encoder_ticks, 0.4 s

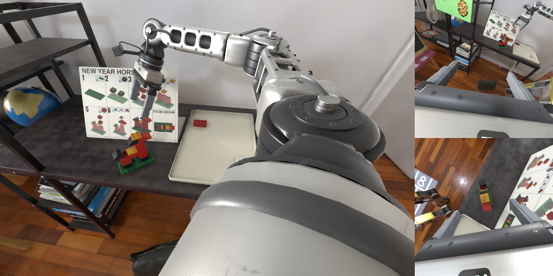R joints 87 72 -82 82 -69 77 -53, 494 -385 239, 23 42 -88, 88 -48 0, 110. L joints -29 47 57 107 124 -88 121, 318 401 276, 53 -78 -34, -82 -57 4, 110. Torso joints 398. Base. Head -62 43. Camera 79 -73 527, 35 -65 -68, -88 -48 0
3038,2867,1113,2976,1263,2929,1441,110,1722,2585,2693,3267,3456,1051,3425,110,398,0,0,2048,1348,2533

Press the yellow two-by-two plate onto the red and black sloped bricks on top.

3041,2870,1116,2975,1263,2937,1440,110,1722,2585,2693,3267,3456,1051,3425,110,398,0,0,2048,1348,2533
